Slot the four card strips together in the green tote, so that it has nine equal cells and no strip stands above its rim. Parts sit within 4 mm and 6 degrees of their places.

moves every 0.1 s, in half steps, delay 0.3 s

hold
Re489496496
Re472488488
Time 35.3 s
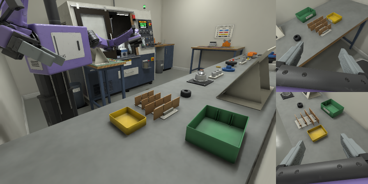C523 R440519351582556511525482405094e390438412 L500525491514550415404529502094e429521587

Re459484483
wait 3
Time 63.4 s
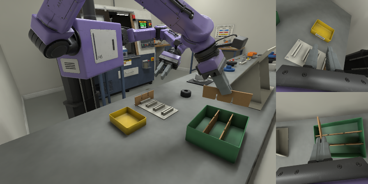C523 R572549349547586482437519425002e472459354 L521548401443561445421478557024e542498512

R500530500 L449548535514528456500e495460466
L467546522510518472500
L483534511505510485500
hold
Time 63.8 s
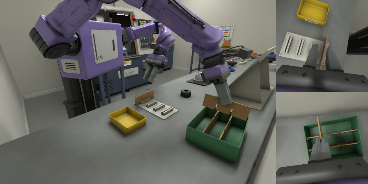C523 R573559348532590470431500427002e482469362 L509556408458583464431496572024e541487509

hold
hold
hold
hold
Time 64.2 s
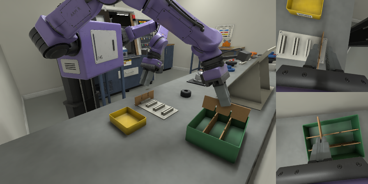C523 R573560349532590470431501427002e482470362 L506561410464588469435500576024e541484504

hold
R501502498 L500502500
R501506498497500501500 L500506500
R501510498 L500508500
R503512499 L500510500
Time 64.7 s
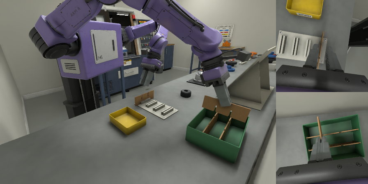C523 R573560349532590470431501427002e482470362 L506561410464588470435500576024e541484504

R503514499 L501512503
R503514499 L501512503500498500500
R501514498 L500512500
R501514498 L500512500
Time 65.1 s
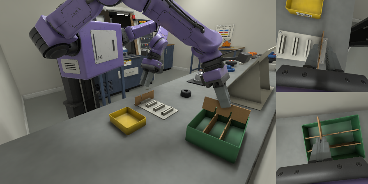C523 R573561348532590469431500427002e483471363 L506562410464588470435500576024e541484504

R500514500499500497500 L500512500
R497514501498500495500 L500512500
R497514503496500494500 L500512500
R497512503494500494500 L500512500
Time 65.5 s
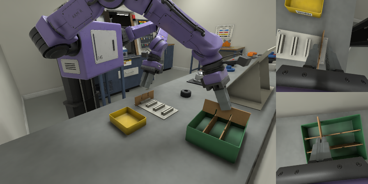C523 R574563348532590469431499427002e484472362 L506564410464588469435500576024e541485504

R497512503494500494500 L500512500
R497512501 L499512502
R499512502 L499512502
R500514500498500499500 L500512500
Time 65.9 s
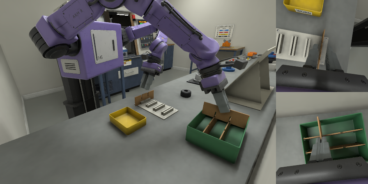C523 R574566348534588468431500427002e484472364 L506566410464588469435500576024e541486503

R500516500 L500512500
R500516500 L500512500
R500514500 L500512500e503512499
R500514500 L500512500
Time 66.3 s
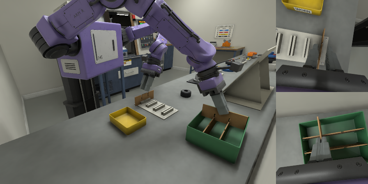C523 R573567349536587466431500427002e484472365 L506568410464588469435500576024e542486503

R500514500 L500512500
R500514500 L500512500
R500514500 L500514500
R500514500 L500514500
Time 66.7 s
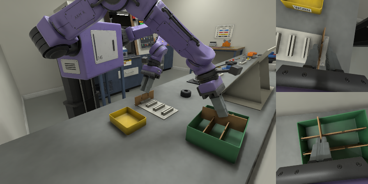C523 R573570349536587465431500427002e485474366 L506570410464588469435500576024e542488502

R500514500 L500514500
R500516500 L500512500
R498516499 L500512500
R498514499 L500512500
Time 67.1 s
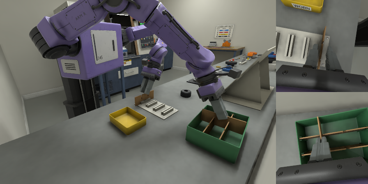C523 R573573349536587465431500427002e486475366 L506573410464588469435500576024e542489502

R500514500e504506508 L500512500
R500512500 L498510499
hold
hold
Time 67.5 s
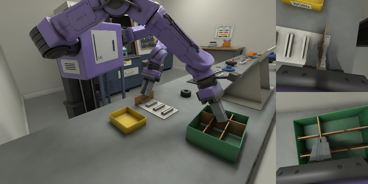C523 R573575348536587465431500427002e487477366 L507575410464588469435500576024e543489501

hold
R499504502500500500522 L500500500500500500476
hold
hold
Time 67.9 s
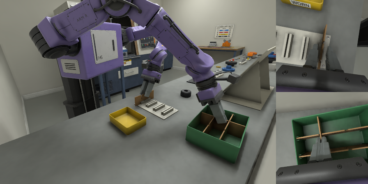C523 R573576348536587466431500427002e487478367 L506576410464588469435500576024e543490500

hold
hold
hold
hold
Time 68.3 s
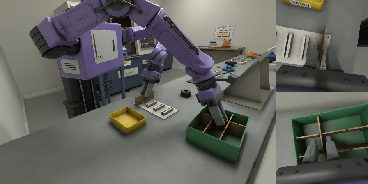C523 R573577349536587466431500427024e487478367 L506576410464588469435500576024e543490500

hold
R500496500 L500496500
R498484499 L500478500
R498466499 L500454500e494484517
R498444499 L501420498499498502500e490472528
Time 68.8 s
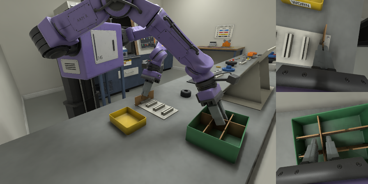C523 R573577349536587466431500427024e487478367 L506576410464588469435500576002e543490500

R498428499503500497500 L506396494499494508500e487472536
R493420502514496490500 L517394483496480522500e488486538
R484422503527494484500 L530408468494466540500
R479432505539490476500 L541430457492456552500
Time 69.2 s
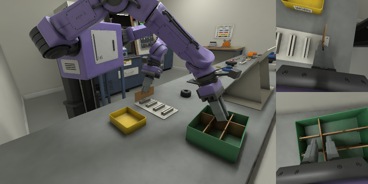C523 R573571349536587466431500427024e486475367 L507568410464588469434500575002e542487503

R475446506546488472500 L547448451490450558500
R473456509549488469500 L551460448489448560500
R471460509549488469500 L552464449489446560500
R471460511549488469500 L554466449489446560500e505558517
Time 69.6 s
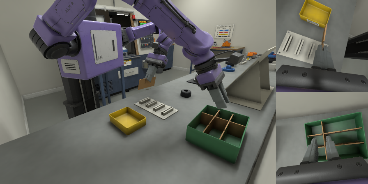C523 R571559349545587480435517426024e478465359 L511553405453578458423487562002e540487509

R471458509552486468500 L556466452489448560500
R471456509552486468500 L557466453489448560500
R470456506552488468500 L560464451489448560500
R469454504550488467500 L560464451489446560500
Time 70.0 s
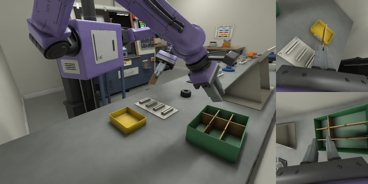C523 R566552351560580508445548431024e464463339 L520546397446557438416462539002e541495512

R467454503550488467500 L562464452489446560500
R466452500550488467500 L563466455490446558500
R465452498550488467500 L563466455490448558500
R463450495550488467500 L563468455490448558500
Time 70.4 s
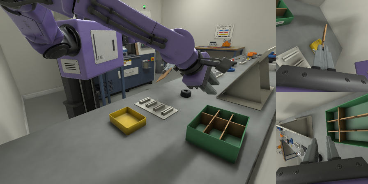C523 R561544352571562534461575446024e448477318 L530540389452534419425436518002e541502514

R463450495550488467500 L565468455489448560500
R463450495550488467500e440612495 L566468458489446560500
R467452499550488467500e456602503 L565470460490446558500
R481458512542490473500e478590509 L565472462490448558500
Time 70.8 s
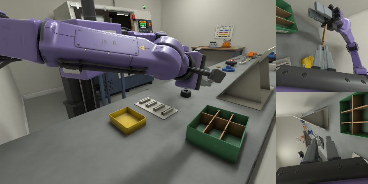C523 R556536353577536553479592468024e434500308 L541535382470515406448415503002e541509514

R498468529533494478500e498574512 L562474463491450554500
R514480543522496487500e517558512 L554478468492458546500
R524492547e528544512 L542482477493466536500
R524498545e529538513 L526488488494480521500
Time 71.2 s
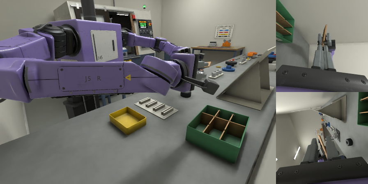C523 R551528354577508564496600493024e426516307 L552530375497503400479402498002e541518513

R522500540
R518502532 L503496499499496504500
R513500522
R508500513 L498500499
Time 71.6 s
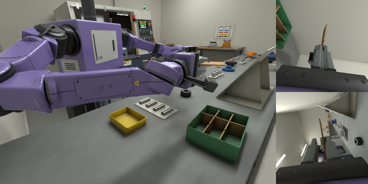C523 R554527361576500565500600500024e429524309 L559527371514500401499400499002e539528509

hold
hold
hold
hold
